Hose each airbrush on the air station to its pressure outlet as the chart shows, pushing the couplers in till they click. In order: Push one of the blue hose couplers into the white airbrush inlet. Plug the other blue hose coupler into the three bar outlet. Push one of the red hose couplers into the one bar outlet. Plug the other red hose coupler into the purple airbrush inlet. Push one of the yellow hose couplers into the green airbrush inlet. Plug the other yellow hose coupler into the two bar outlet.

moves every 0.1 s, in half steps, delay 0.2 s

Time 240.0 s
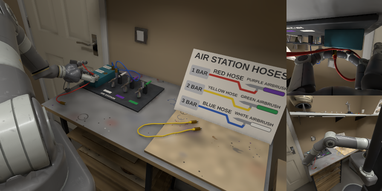C532 R435629498574537557438502579008t500485658i530618663m500516658r470618662e398534390

Ri500492505r500492505
Ri500492505r500492505
Rt500517489i500492505r500492505
R500500500i500492505r500492505
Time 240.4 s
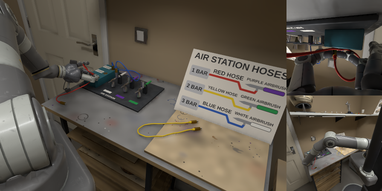C532 R435629498574537557438502579008t500485658i530607670m500516658r470609668e398534390

R500494500i500492504r500492504
R500488500i500495502r500492504
R500482498i500497501r500493504
R502478498498500504500i500496501
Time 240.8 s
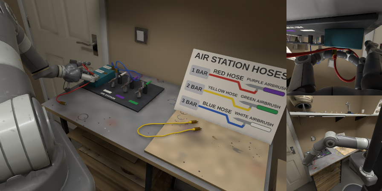C532 R435628498573537557438502579008t500485658i530598675m500516658r470600673e398533390

R504480500493502511500
R506484502490504519500
R508490503488506525500
R506492502484506529500
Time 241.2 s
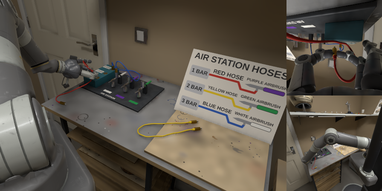C532 R436624498571545554439500579008t500485658i530594676m500516658r470596676e402526390

R506492502483506533500
R506492502483506533500
R508492503483506533500
R508492505483508533500
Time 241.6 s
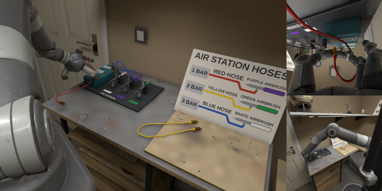C532 R437623498561566544443497582008t500485658i530594676m500516658r470596676e415518392

R508492505481508535500
R508492505481506535500
R508492505483506533500
R508494503483506533500
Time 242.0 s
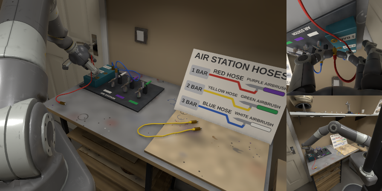C532 R437622499544584532449495586008t500485658i530594676m500516658r470596676e430515394

R508496503486506527500
R506496502490504519500
R502498500495502512500
hold
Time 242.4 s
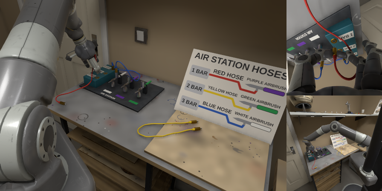C532 R438621499528594521453494588008t500485658i530594676m500516658r470595676e440518396

hold
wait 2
R500500500
R500502500
R500508500502500496500
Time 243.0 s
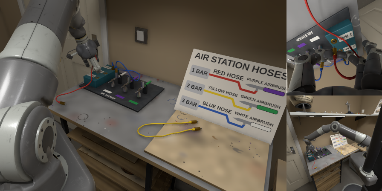C532 R438621499526594520454494588008t500485658i530594676m500516658r470595676e442518397

R500514500503500492500
R500522498505500490500
R500526498505500488500
R500520500
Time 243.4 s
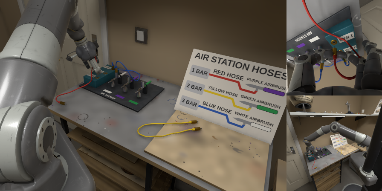C532 R439625499531593522453494588008t500485658i530594676m500516658r470595676e439519397

R500514500502500496500
R502512498
R500512498
R498510500
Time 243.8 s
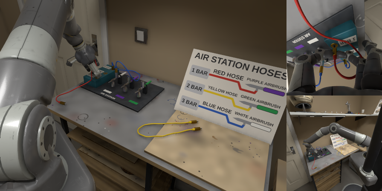C532 R439628499534591524453494588008t500485658i530594676m500516658r470595676e437521397

hold
R500504500
hold
hold
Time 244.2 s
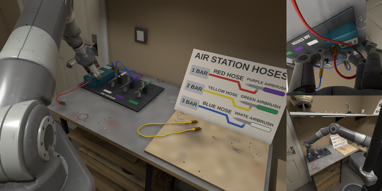C532 R438630499534591524453494588008t500485658i530594676m500516658r470595676e436521398

hold
R500504500
R500508500
R500512500
R500516500
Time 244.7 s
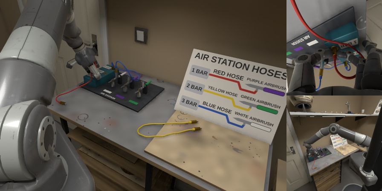C532 R438630499534591524453494588008t500485658i530594676m500516658r470595676e436522398

R500520500
R500526500
R500530500
R500532500
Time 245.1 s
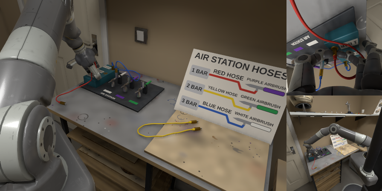C532 R438631499534591525453494588009t500485657i530594676m500517657r470595676e436522398

R500532500
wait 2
R500522500
R500512500
R500504500
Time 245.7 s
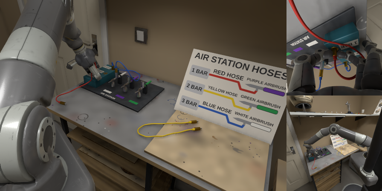C532 R438631499534591525453494588009t500485656i530594676m500517657r470595676e436522398

R500496500
hold
hold
R500498500i500501500m500475486
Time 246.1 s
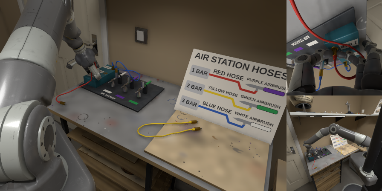C532 R438631499534591524453494588008t500485657i530594676m500516658r470595676e436522398

Rt500511493i500508496m500482491r500507496
Rt500499498i500520489m500496498r500517491
Rt500490501i500523486m500507502r500522486
Rt500489501i500520487m500509502r500521485
Rt500490501i500513490m500509502r500517486
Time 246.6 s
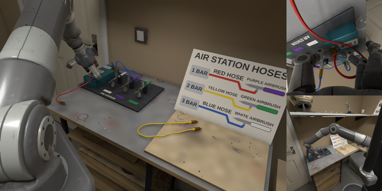C532 R438630500534591524453494588013t500481657i530612667m500517658r470611668e436522398

Rt500496500m500504501r500508493
Rm500501500r500502498
R498498498i500504496r500499501
R494494496
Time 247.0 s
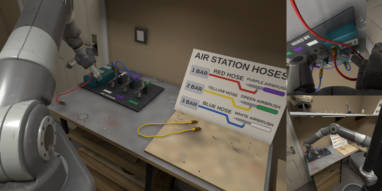C532 R438630499534591524453494588028t500473658i530621660m500525660r470625656e436522398

R491490491
R483480487
R475466482
R476452476502504500500
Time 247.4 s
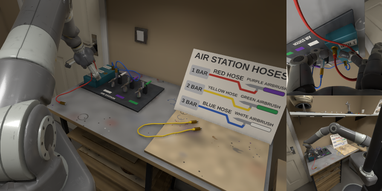C532 R436628498534591524453494588028t500473658i530622660m500525660r470625657e435519397

R484442473504512498500
R496426472506520497500
R504414470508526497500
R509410469510528499500e499446464
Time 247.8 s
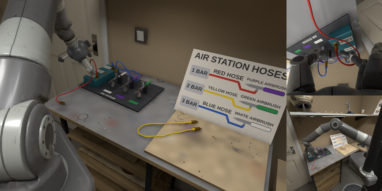C532 R433615492537590525460491591028t500473658i530622660m500525660r470625657e432508391

R507418466508528503500e503450464
R499440464501524510500e510458471
R485462461496518520500
R477484458492514527500
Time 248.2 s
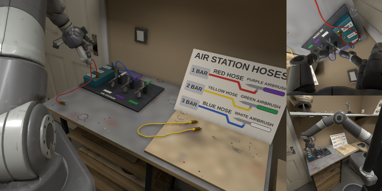C532 R433598485539589522479485597028t500473658i530622660m500525660r470625657e433496383

R473496458491512533500
R469508457491512533500
R466518455491514531500
R462538455492520525500
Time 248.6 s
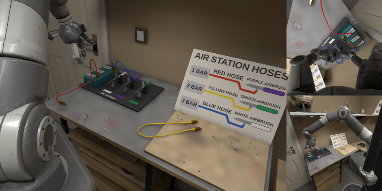C532 R427597475520597515492487599028t500473658i530622660m500525660r470625657e440491378

R458556454492526519500
R452570452493528513500
R450576450495530512500
R452578450495532510500
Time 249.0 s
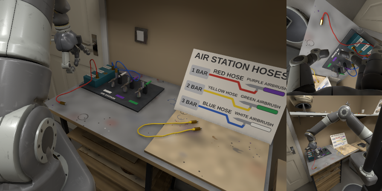C532 R417608465507599507512492599028t500473658i530622660m500525660r470625657e442491379

R458576454495530508500
R465574465497522508500
R476566476498514506500
R489550487
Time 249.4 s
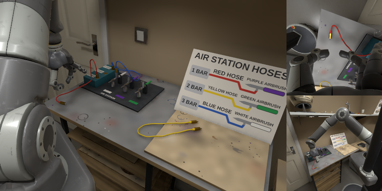C532 R408625455502600503534496594028t500473658i530622660m500525660r470625657e438495382

R498532496500502502500
R500516498
hold
hold
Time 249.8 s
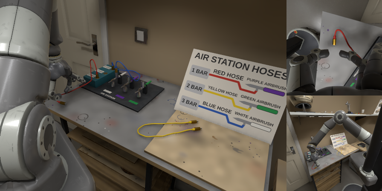C532 R406633453501600502537498593028t500473658i530622660m500525660r470625657e437498385

hold
hold
R496512504
R487526507
R481542510500502498500
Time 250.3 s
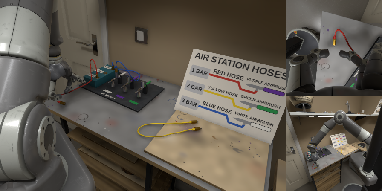C532 R406634454501600502537498593028t500473658i530622660m500525660r470625657e437499385

R479550512
R483546507
R492534505
R498520502
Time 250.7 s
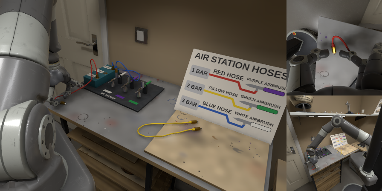C532 R402644456502600502538498593028t500473658i530622660m500525660r470625657e432507390

R500512500
R500506498m500499500
hold
hold
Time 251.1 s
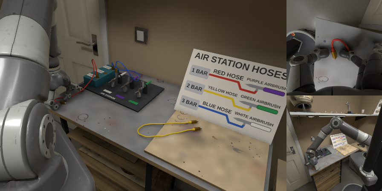C532 R401647456502600502537497593028t500474657i530622660m500525660r470625657e432509391

R500504500
R500506500t500500501
hold
Rr500499500
hold
Rt500500502
Rm500499500
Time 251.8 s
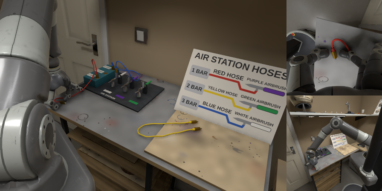C532 R401647456501600502537497593027t500474657i530622660m500524660r470624657e432509391

Rr500501500
Rt500499502
R500504502502500500500
R500502504
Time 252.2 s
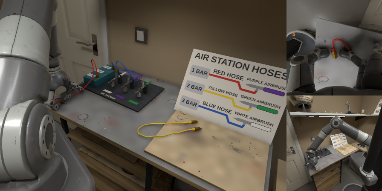C532 R401647456501600502537498593026t500474657i530622660m500524660r470625656e432509391

R500506506
R498510506m500501500
hold
R500510502
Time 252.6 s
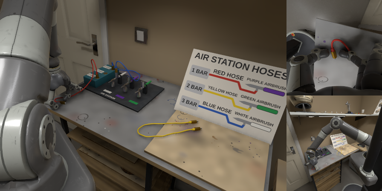C532 R401647457501600503537497593026t500474658i530622660m500523660r470625657e432509391

R500510502
Rt500499502
Rt500503501i500503497m500496500
Rt500504501m500495500
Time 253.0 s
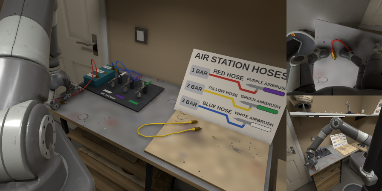C532 R401647457501600502537497593027t500474658i530622660m500524660r470625657e432510392

Rt500504500m500495500
Rm500495500
Rt500502501m500495500
Rt500502501m500495500
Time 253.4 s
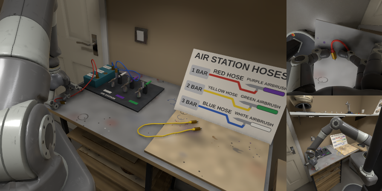C532 R401647457501600503537497593020t500477657i530621660m500520660r470625657e432510392

Rt500498501m500495500
Rm500495500
Rt500502500i500503497m500496498
Rt500510497i500500499m500486492r500497503
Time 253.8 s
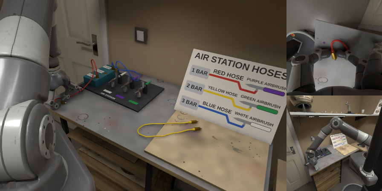C532 R401647457501600503537497593014t500477657i530621660m500514660r470625657e432510392

Rt500517493i500497502m500477485r500493506
Rt500518492i500494504m500476484r500491508
Ri500494505m500476484r500492506
R502502498t500517492i500494504m500475484r500492506
